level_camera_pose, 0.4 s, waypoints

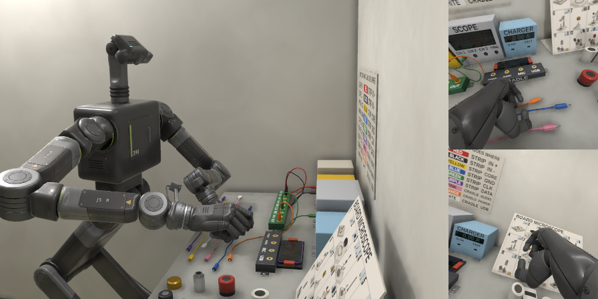R 26 403 910, 63 75 20, 77 -57 -28, 9, tips 18 30 106, 18 64 108, 7 44 74, -10 41 66, -21 39 60. L -28 549 1194, -11 87 -48, -99 -7 10, 8, tips 18 -30 106, 18 -64 108, 6 -43 74, -10 -40 66, -22 -39 59. Base. Camera 1339, -1 21 98, 100 5 0
R506601477563575520577443472009t500500500i500500500m500500500r500500500l500500500 L493637548489587452401493510008t500500500i500500500m500500500r500500500l500500500 B500500500

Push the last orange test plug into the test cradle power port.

R506601478563575520577443472009 L495640544488587453401491510009i500500499r500500499
